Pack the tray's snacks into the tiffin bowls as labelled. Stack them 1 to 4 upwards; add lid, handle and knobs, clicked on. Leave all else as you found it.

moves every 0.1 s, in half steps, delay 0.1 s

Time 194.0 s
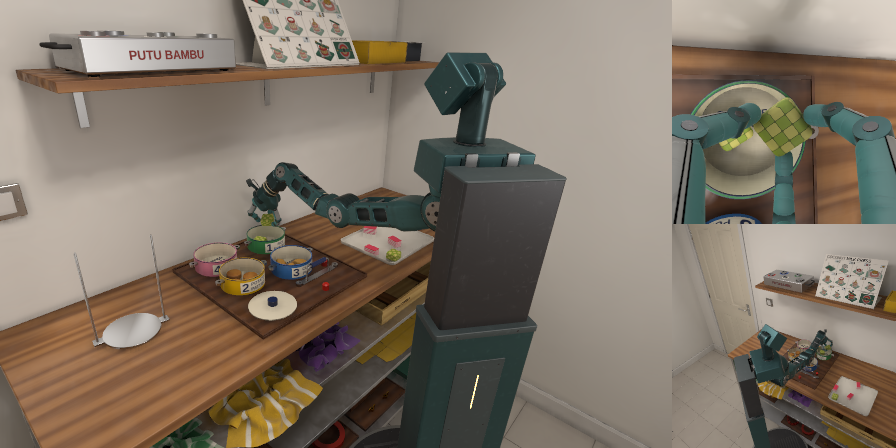C525 R442662607492587549595491530048t500467653i525515652m470517653e511624541

R500514500m505495499
R502530501m505495499
R502542501m505495499
R500546500i498500499m505495498
R500542500m505495498
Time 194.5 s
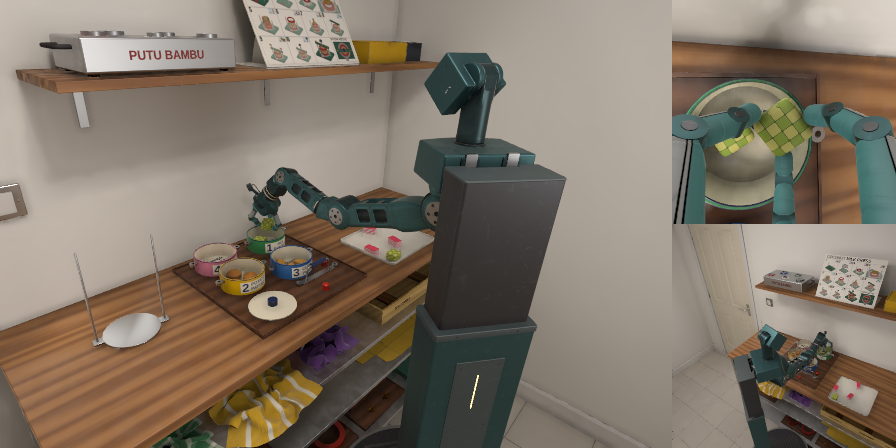C525 R442669607493587549595491530048t500467653i525515652m470517653e512627540

R500534500t500503499m504496498
R500518500t500501500i499500500m501499500
Rt500499500i501500500m499500500
Rt500499500i502501500m499501500
Rt500498500i502501500m498501500
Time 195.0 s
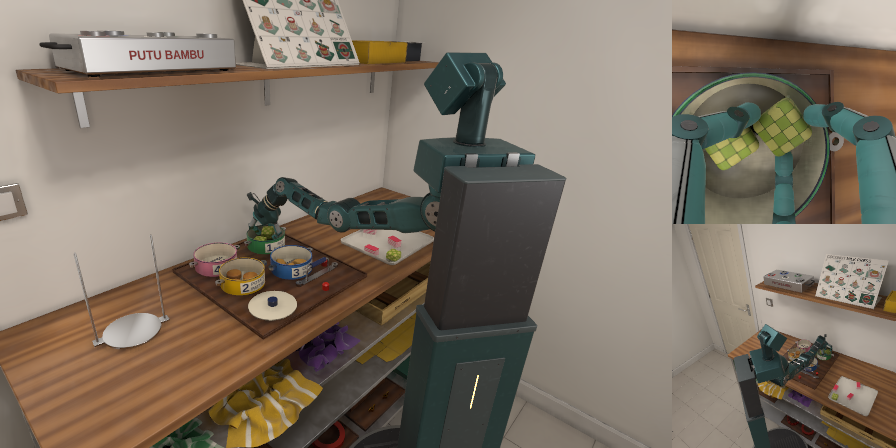C525 R442675607492587549595491530049t500467653i526515652m469518653e512628540

Rt500498500i505503500
Rm501500500
hold
hold
hold
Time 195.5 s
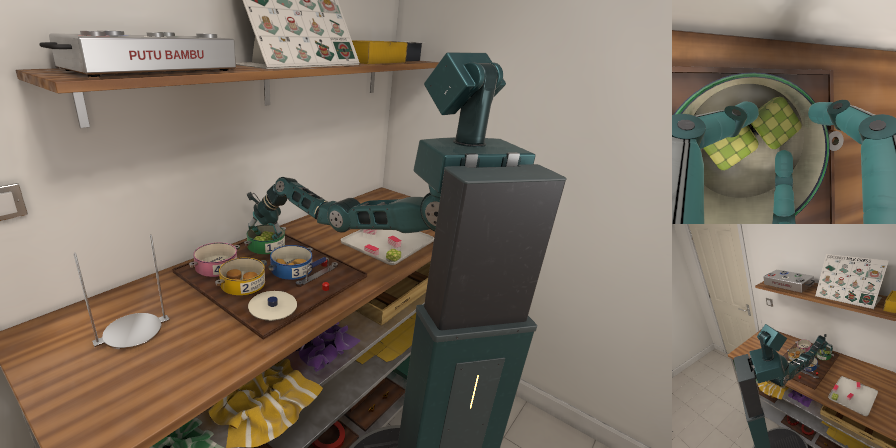C525 R442675607492587549595491530055t500465653i530518652m469518653e512628540

R500476500
R500448500
R500418500
R509404501497502501500
R540418503491510504500
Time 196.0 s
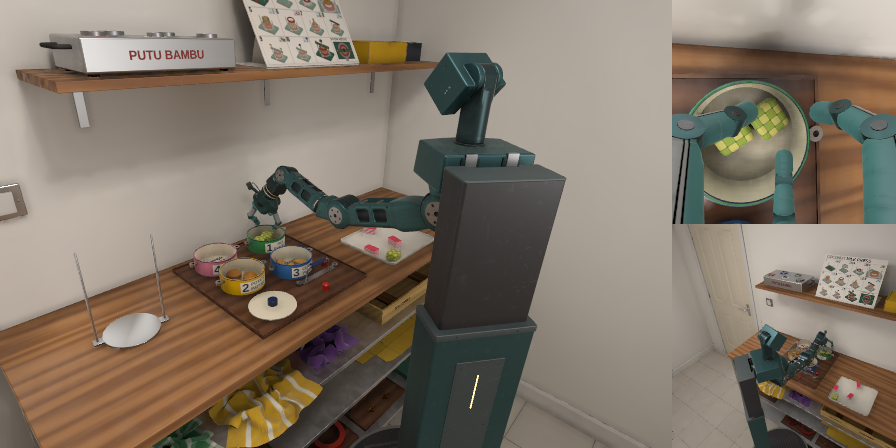C525 R442659607492587549595492530055t500465653i531518652m469518653e511623541

R574442505483518509500t500499500m499500500
R597472505478522510500
R607488508480522509500
R611502506481522508500
R610506503481524508500
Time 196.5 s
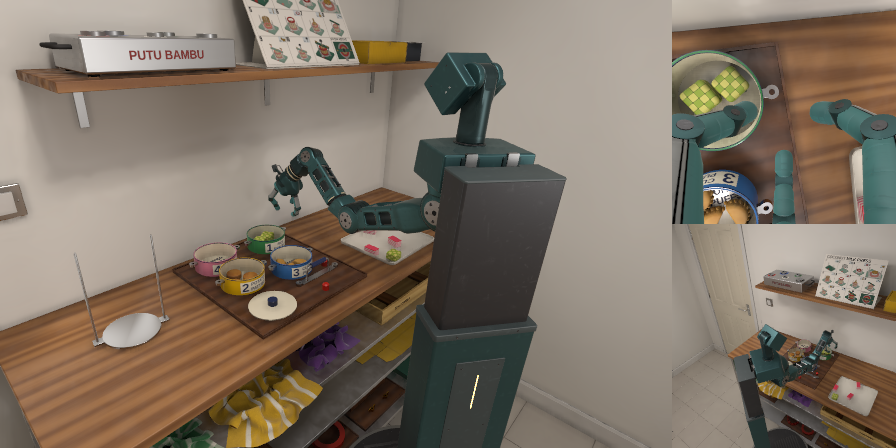C525 R467651608492593536599504513056t500464653i531518652m469518653e523634547

R609510500483524509500
R610512499483524509500t500499500i502501501m499500500
R610514496483524506500
R608516495483524506500i502501500
R607518492484526507500
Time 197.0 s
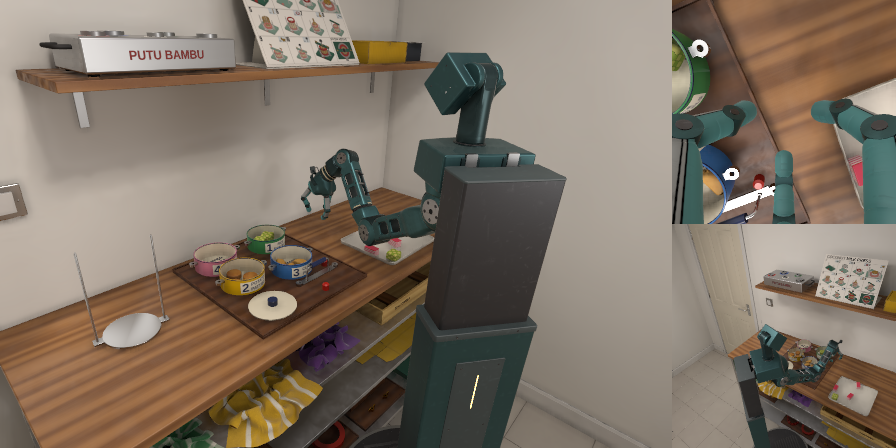C525 R496654607491597524599512490058t500463653i532519653m468518653e540646549

R608520488485526505500t500499500m499501500
R606522482485526505500
R604524478488528504500
R601528476488528504500
R598530473488528504500i501500500
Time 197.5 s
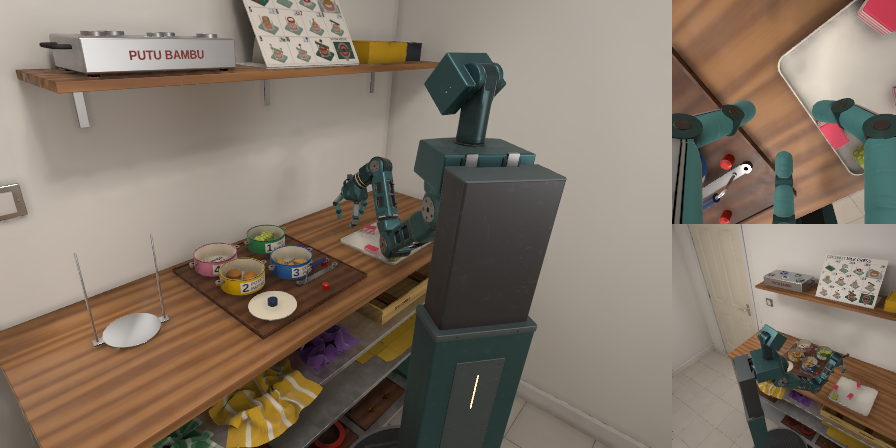C525 R524660602490598514592515464060t500462653i533519652m467519653e557657546

R597532467489526503500
R596532464490526501500
R594532463491528499500
R588532462491526499500
R571526468491520499500
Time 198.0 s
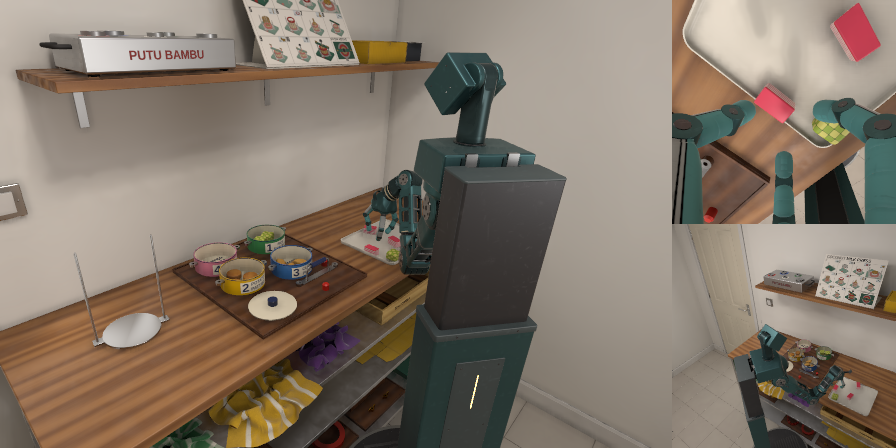C525 R550669592491599508580513441060t500462653i533519652m467519653e571666537

R549518476494514499500
R526510488498508499500
hold
hold
hold
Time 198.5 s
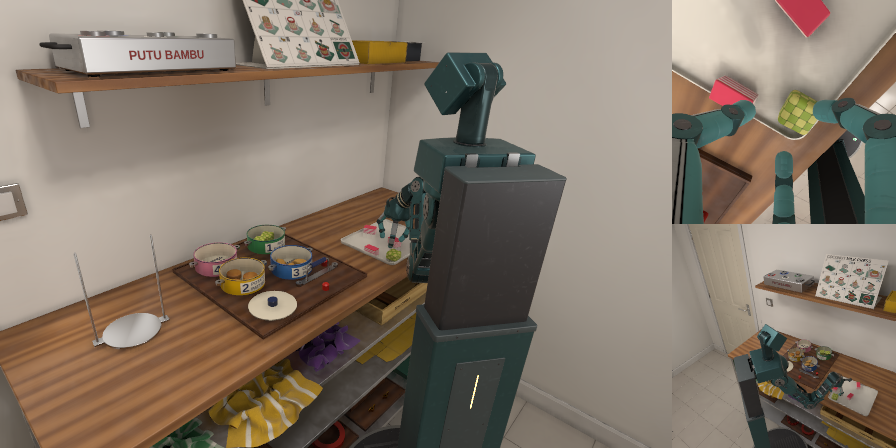C525 R557671589491599507575511435060t500462653i533519652m467519653e574669534

hold
R503502495499508497500t500499499m499501499
R508504491501518494500t500498499i501501500m498501499
R510506487504526493500t500498500m498501500
R511512486504530493500
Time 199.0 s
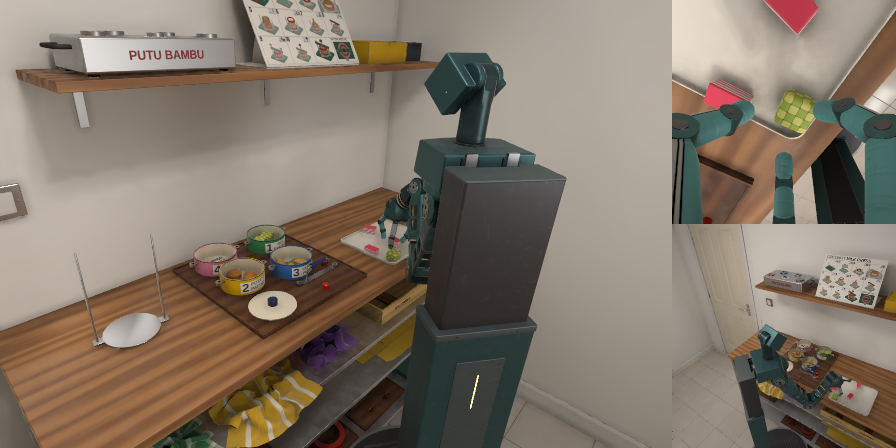C525 R558672588495600508570510429062t500461652i534519652m466520652e573669533

R509530489503522495500
R503546495502510497500
R501550498
R500544500
R500526500
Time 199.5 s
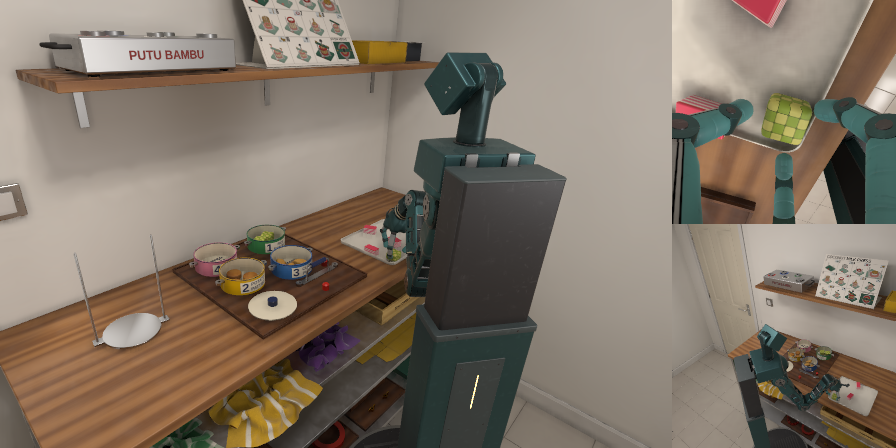C525 R560682586499599510560509420064t500460653i534520652m465520653e571676522

R500510500
hold
Rt500503500i498499500m502499500
Rt500505500i496498500m504497500
R500500500t500505500
Rt500505500i496498500m504497500
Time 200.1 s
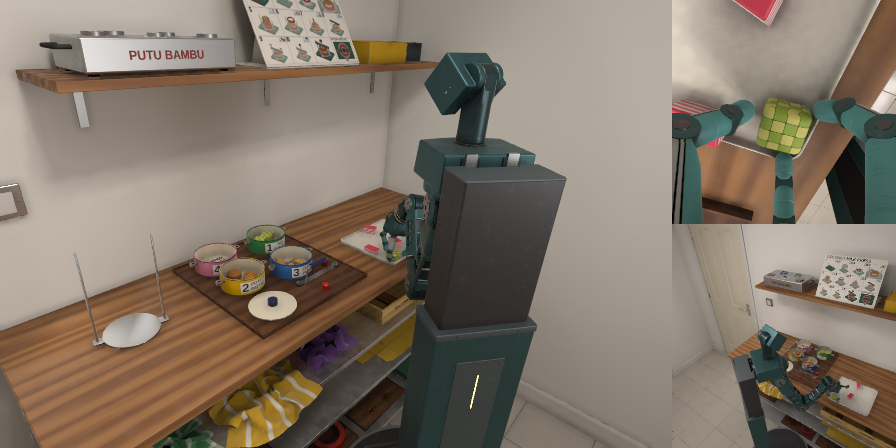C525 R560684586499599510560509421058t500463653i533519652m468518653e571676521

Rt500505500i496498500m504497500
Rt500505500i496498500m504498500
Rt500501500i501500500m504497500
Rt500502500i499499500m501500500
Rt500505498i495497498m504498498
Ri494496498
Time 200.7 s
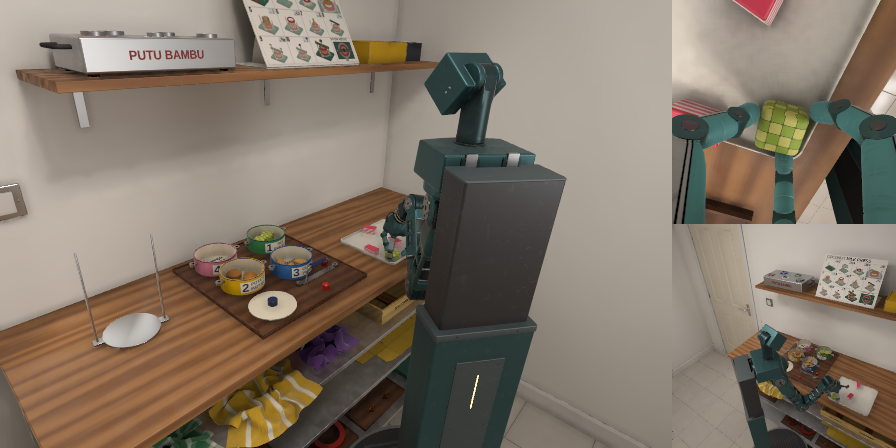C525 R560684586499599510560509421049t500468653i530517652m473516652e571676521

Rm504498498
Rm504498499
Rt500504499i495497499
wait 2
R500474500
R498448503
R486428512501498505500
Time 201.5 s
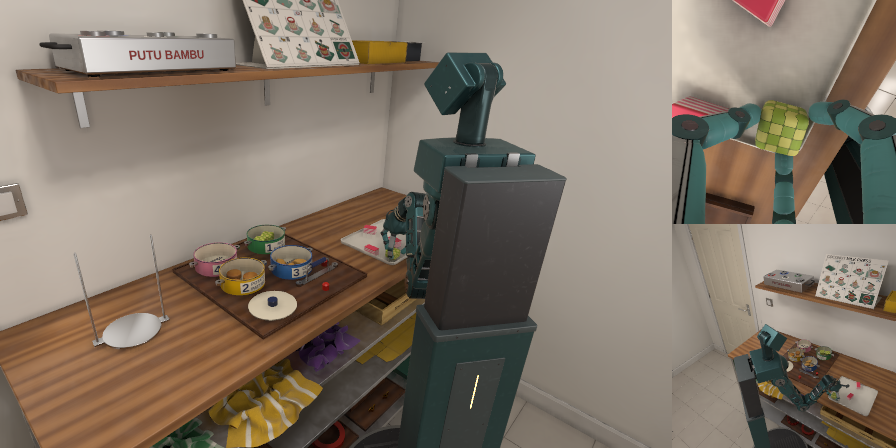C525 R559678586499599511560509421049t500468652i530517652m473516652e571674525

R468420523503492511500
R444428534502486513500
R423448543500482512500
R409462543499480509500
R402472539497480505500
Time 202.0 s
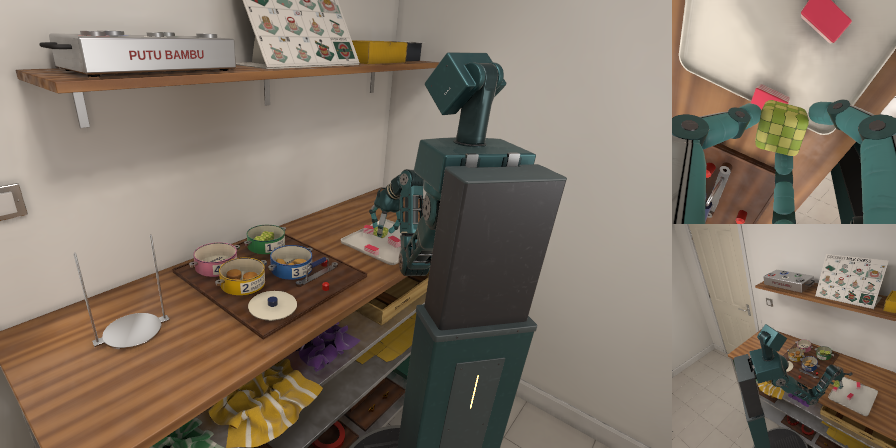C525 R543662595488599510569516429049t500468652i530517652m473516652e566663541

R399480533495480504500
R397486527495478501500
R396490522496478500500
R394494513496478500500
R393498508496478500500
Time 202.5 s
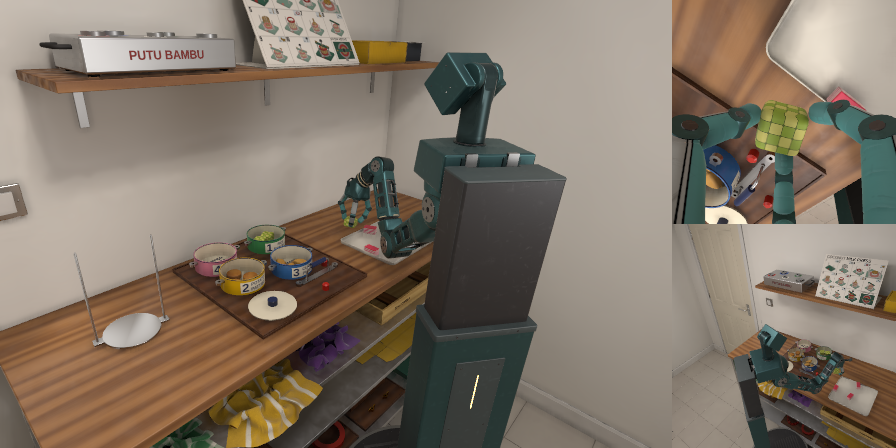C525 R515659602487599502582512443049t500468652i530517652m473516652e551652549

R393500503497480501500
R394502497500480500500
R393506492500480500500
R392508489502480501500
R393508487502482501500
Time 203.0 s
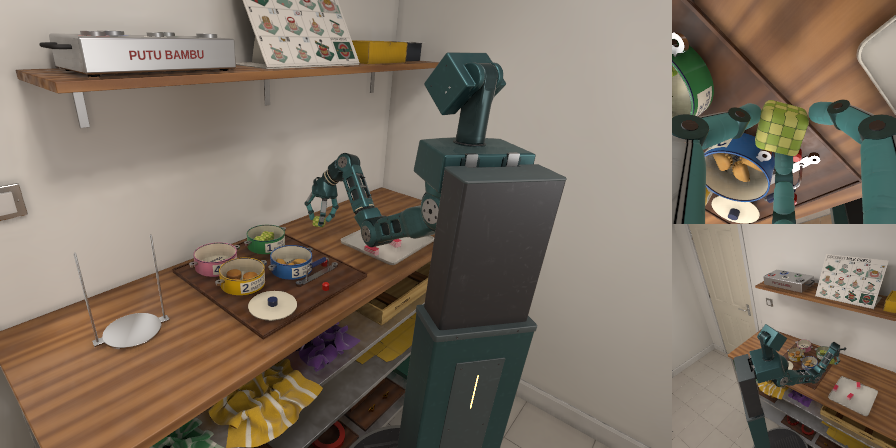C525 R489659601488599498590510458049t500468652i530517652m473516652e539645549

R394510486503482502500
R394510486503482502500
R396510487503482502500
R400508489505484503500
R420508494504486505500
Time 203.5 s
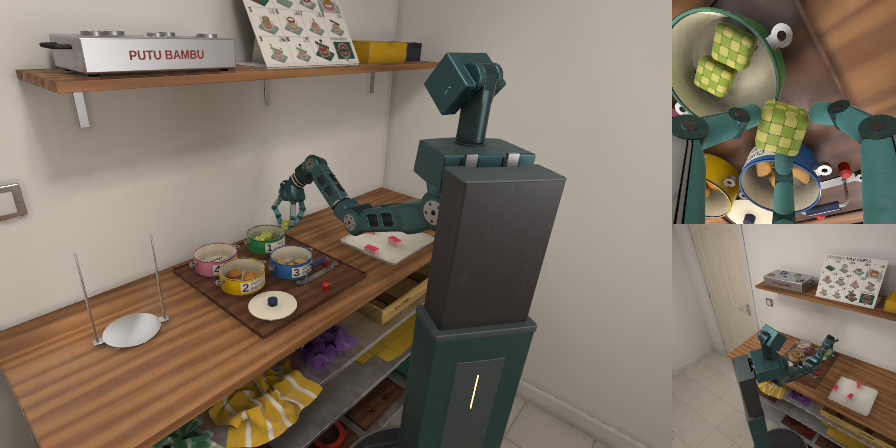C525 R457662597487599498596512476049t500468652i530517652m473516652e521631547

R443504498502490504500
R471500501
hold
R501500503
Rm504499499
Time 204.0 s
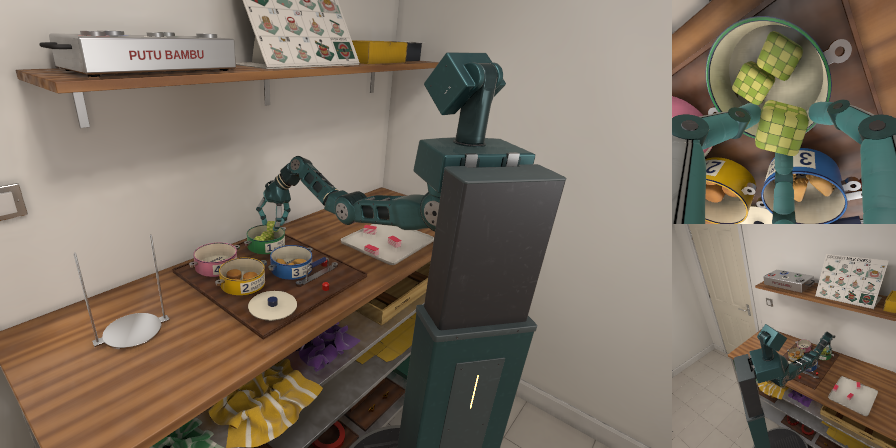C525 R449663596486599498597513480049t500468652i530517652m473516652e517624547

Rm504499499
R502502501m504499499
R502514501m504499499
R501526503m504499499
R500530500m504499499
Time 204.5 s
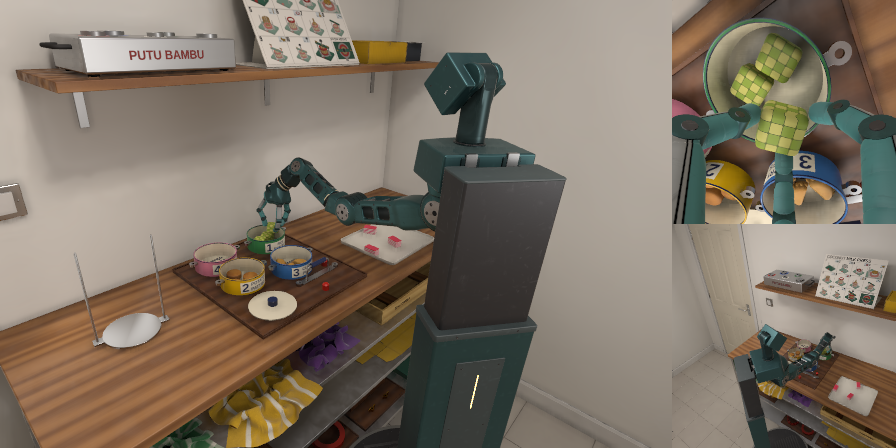C525 R449666597486599498597513480049t500468652i530517652m473516652e518626546

R500526500t500503500i496497499m503499500
R500516500t500501500i499499500m501500500
R500506500t500499500i501500500m499500500
Ri501501500
Rt500498500i502501500m498501500
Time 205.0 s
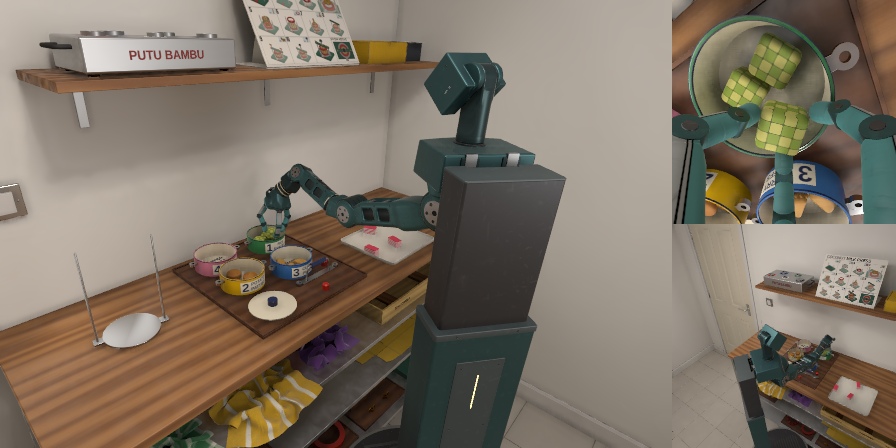C525 R449670597486599498597513480051t500467653i531518653m472516653e518627546

R500498500t500498500
Rt500497500m497501500
Ri499500500
hold
hold
R500472500
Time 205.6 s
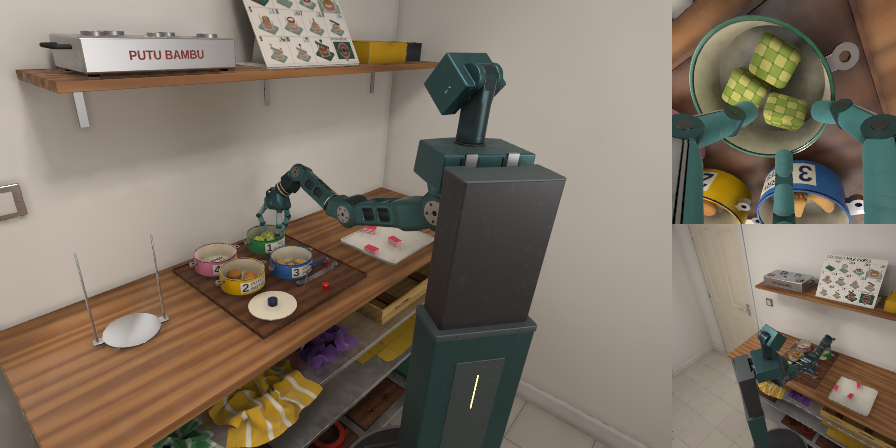C525 R449670597486599498597513480056t500464653i532518653m469518652e518627546

R504444500t500501500
R524428503499506497500
R550432507499514497500t500502500i498499500m501499500
R579460512499520497500t500501500i499499500m501500500
R601494514498522496500t500501500
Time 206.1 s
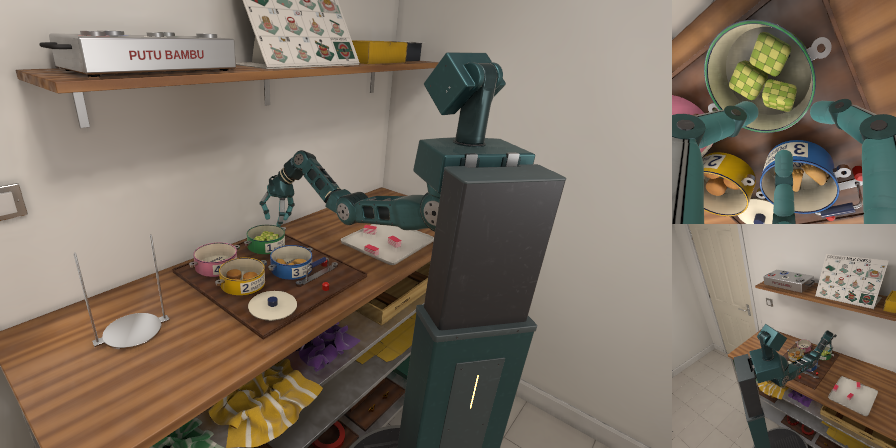C525 R456655598487599499596513474054t500465653i531518653m470518652e521629548

R612512516499524495500
R612516516499524495500
R612516516499524495500
R612514516499524495500t500501500i499499500m501499500
R612514516498524496500
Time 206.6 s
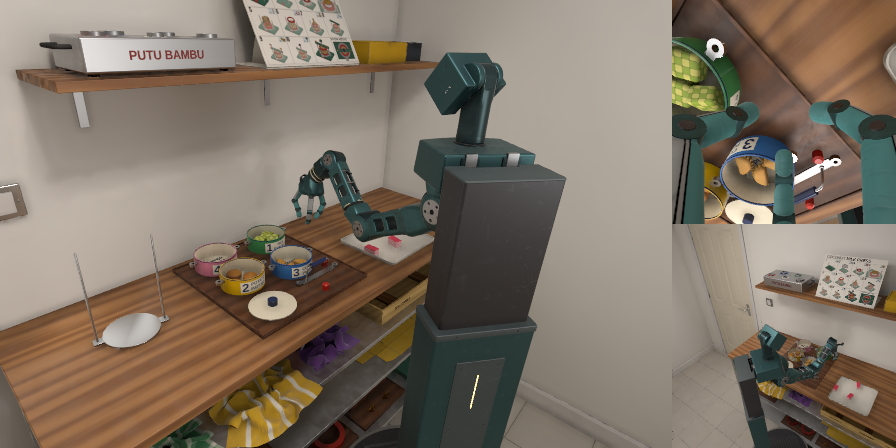C525 R483657602490599501589510455053t500466653i530517653m470517652e533641549

R612512516499524497500
R613510514500524496500
R611508513500524496500
R611508513498524496500
R611506513498526496500
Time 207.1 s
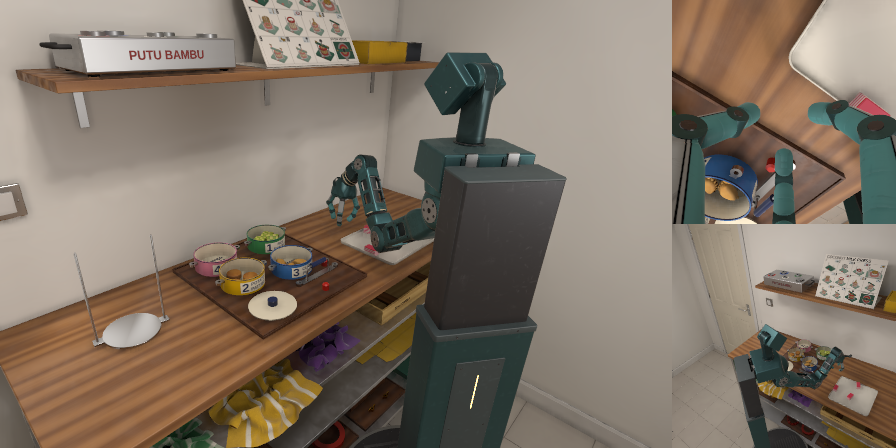C525 R516660606493600503575508434051t500466653i529517653m471517652e551652549

R613506514500526496500
R613506514500526496500t500501500i499499500m501500500
R611506513501524498500
R611506513501524498500
R610506510499526497500
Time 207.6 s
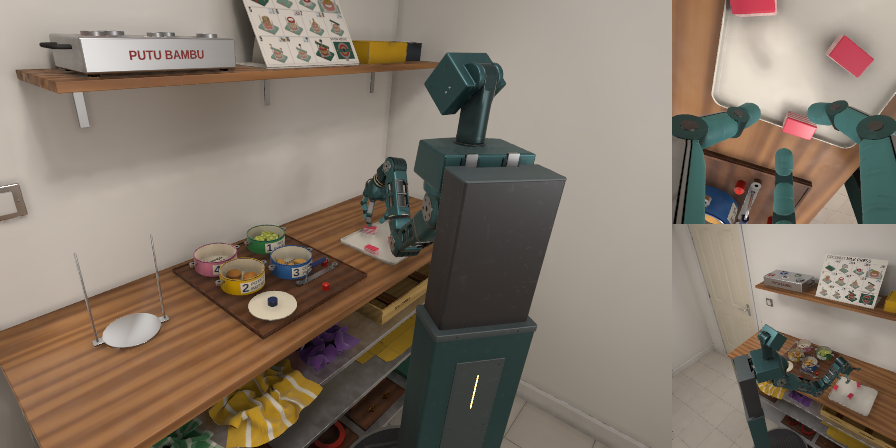C525 R547662610495600505558506419049t500467653i528516653m471517652e566655549

R612506511499526497500
R612506511501526498500m501500500
R612506511501526498500
R612506511501526498500
R612506511500526500500
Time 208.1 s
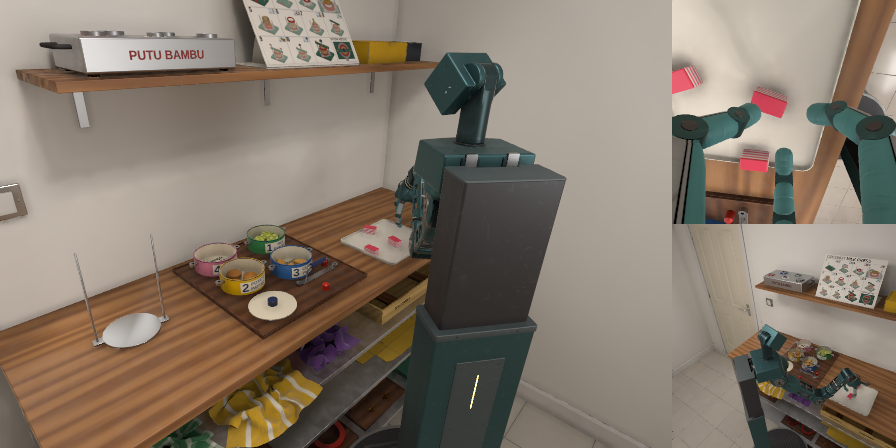C525 R577664613498600505536506407048t500467653i528516653m472516652e581655549

R610508510500524500500
R610508510501524498500
R613508510501526498500
R613508510500526500500
R610508510500526500500
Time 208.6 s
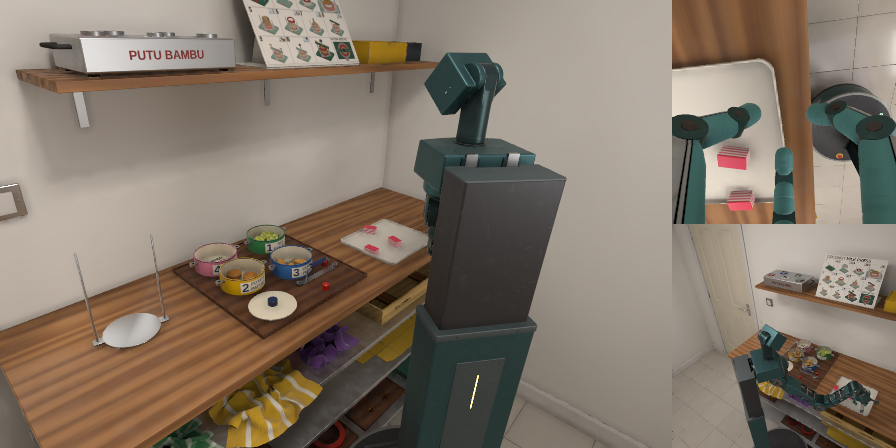C525 R608666616499600506513506401048t500467653i528516653m472516652e595652548

R610508510501526498500
R610508510501524498500
R609506509501524498500
R586504508501520498500
R560504506501514498500
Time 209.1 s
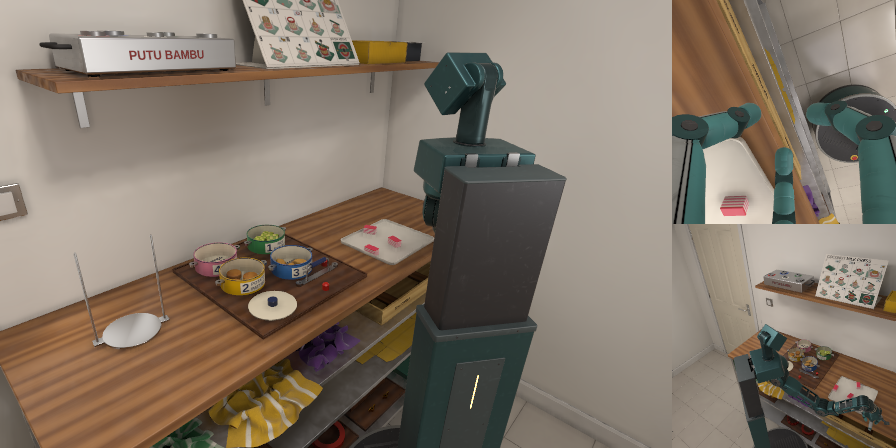C525 R637668618500600505490505401048t500467653i528516653m472516652e608644548

R530502504501508498500
hold
hold
R498500499
B499500501
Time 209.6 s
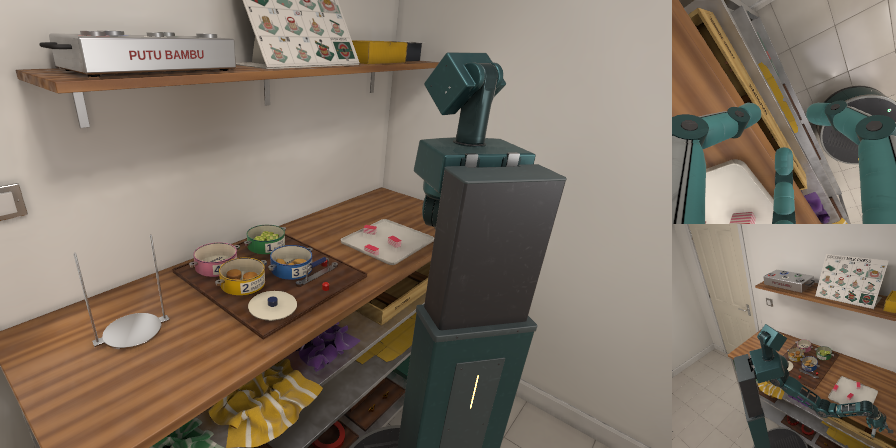C525 R643668619501600506485506401048t500467653i528516653m472516652e610643548

B491500509
B477499525
R498496496 B461499542
B451498552
B446497557
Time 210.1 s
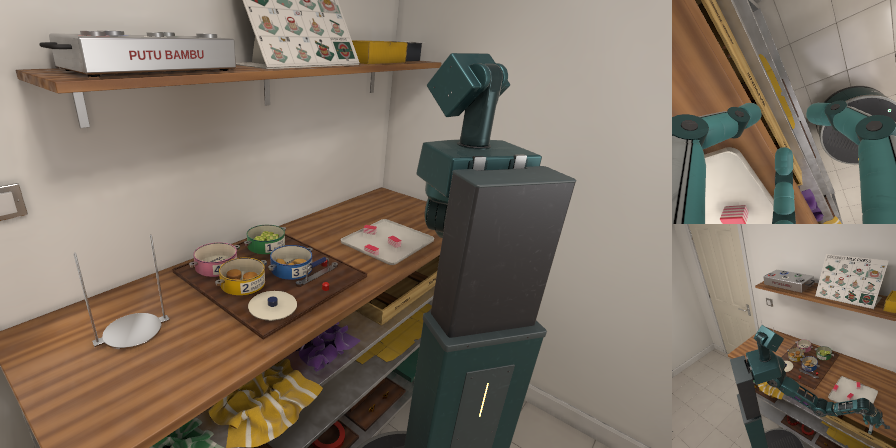C525 R632669613501600505494505400048t500467653i528516653m472516652e604643537

R500498497 B448497557
B455498547
B469499532
B485500515
R503504506
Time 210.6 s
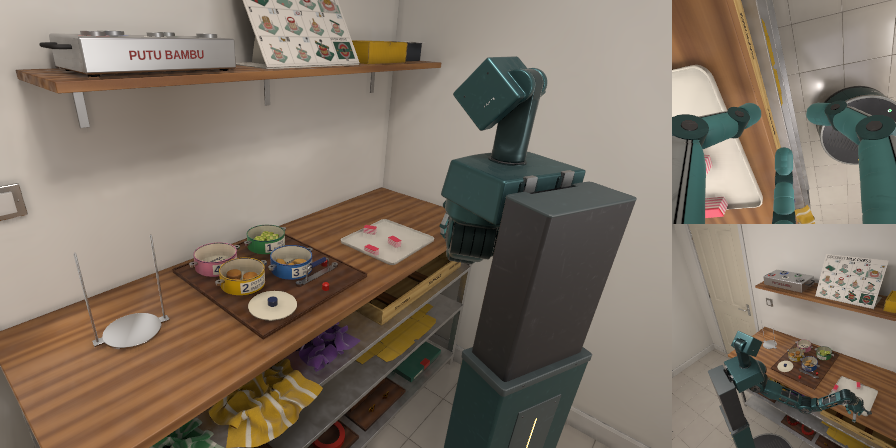C525 R613668597500600506511506401048t500467653i528516653m472516652e598643521

hold
hold
hold
hold
B502500503
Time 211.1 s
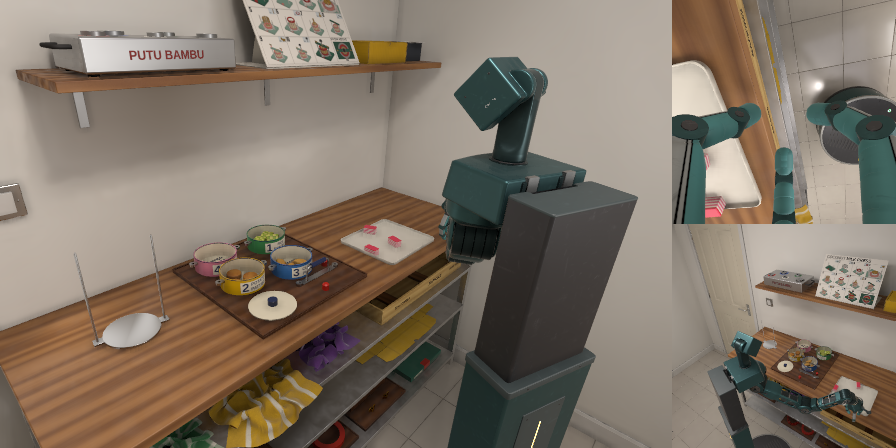C525 R613668598500600506511506401048t500467653i528516653m472516652e599643522

B508500513
B518500529
R494504506 B528501546
R491504505 B536502559
B541503566
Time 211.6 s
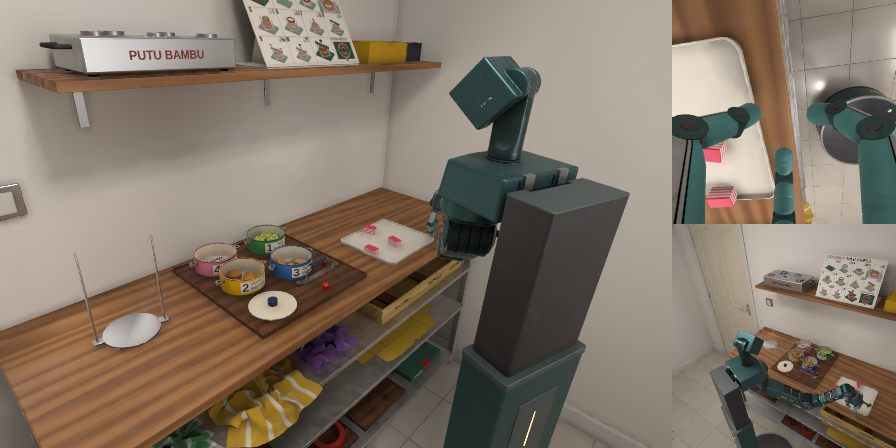C525 R593668608498600506521506402048t500467653i528516653m472516652e582643532

R496500501 B542503567
B541502564
B535502556
B528501546
B519501531
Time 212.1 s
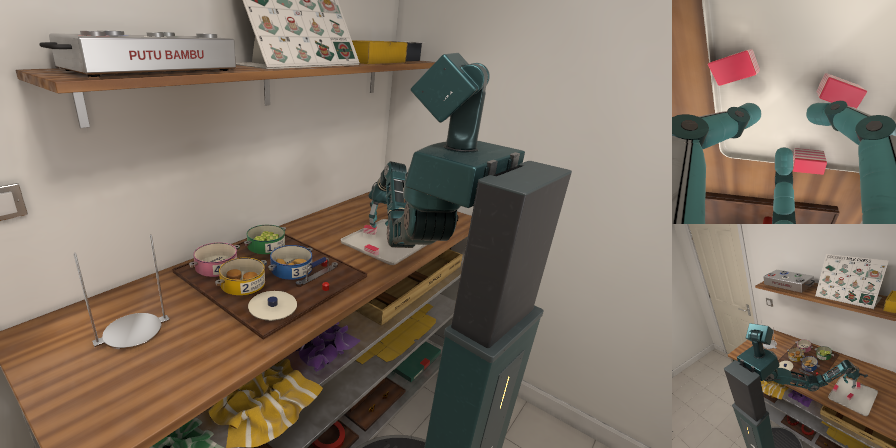C525 R544669622498600505541506409048t500467653i528516653m472516652e554643544

B509501513
R508496499
R510496498
hold
R497502499
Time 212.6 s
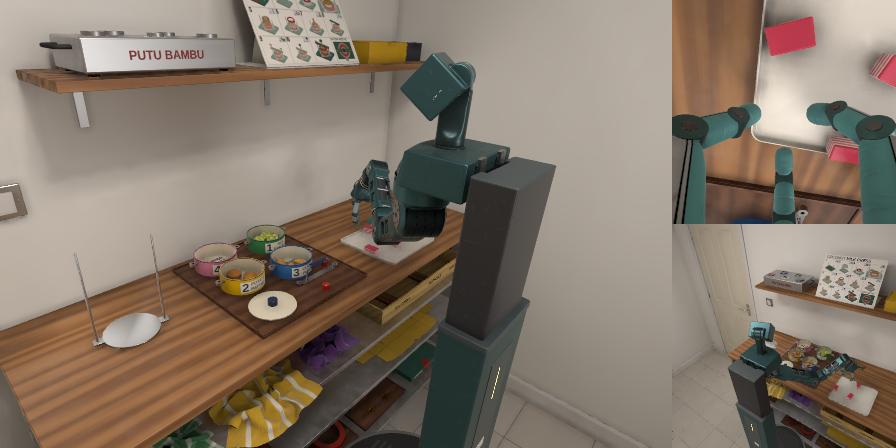C525 R532668623497600505546506412048t500467653i528516653m472516652e546643547

hold
hold
hold
hold
B500500500 E494500
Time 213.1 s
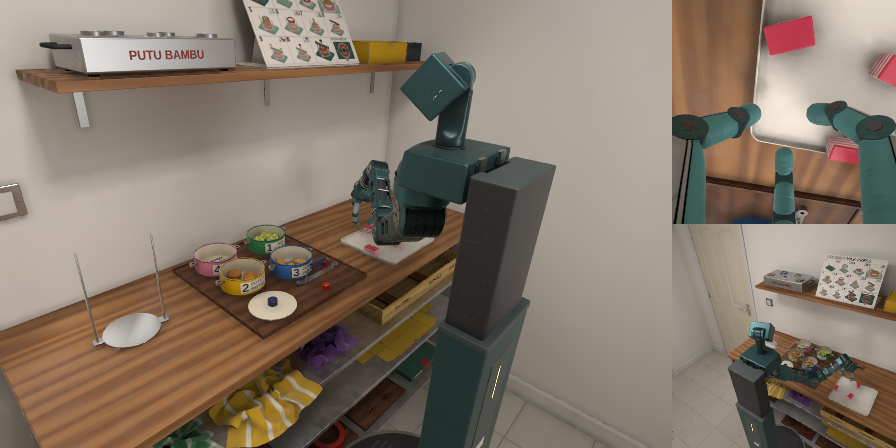C525 R532668623497600505546506412048t500467653i528516653m472516652e546643547

E473500
E442500
E407500
E380500
E365500
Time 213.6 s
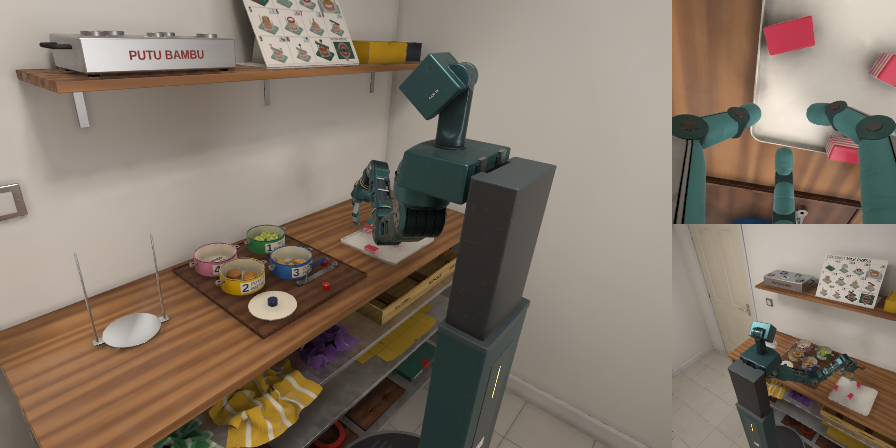C525 R532668623497600505546506412048t500467653i528516653m472516652e546643547

E365500
E380500
E408500
E443500
hold
